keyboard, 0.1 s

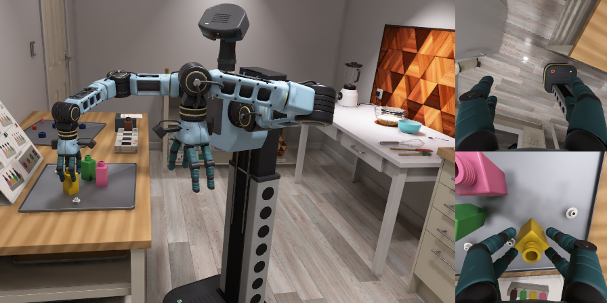R -507 567 1257, 0 100 0, 11 0 -99, 45, tips 19 -30 131, 19 30 131, -19 31 131, -19 -30 131. L -61 359 840, 0 100 0, -52 0 85, 112, tips 19 66 131, 19 -66 131, -19 -66 131, -19 66 131. Base. Camera 1482, 2 33 94, 100 -7 0

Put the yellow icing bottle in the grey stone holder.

R> x20 thumb 0 6 0 index 0 -6 0 middle 0 -6 -1 ring 0 6 0
